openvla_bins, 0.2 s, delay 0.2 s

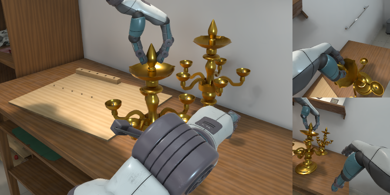R 105 108 675, 5 55 83, 64 -66 40, 119, tips 21 -14 152, 30 130 154, 6 130 155. L 14 -111 931, 5 90 44, -95 18 -26, 23, tips 23 -36 153, 34 -78 154, 9 -80 154. Base. Camera 664, -3 -91 -42

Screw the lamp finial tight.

128 128 128 128 128 128 255 128 128 128 128 128 128 128 128 128 128 127 128 128 178 151 16 128 128 128 128 128 128 128 128 128 128 128 128
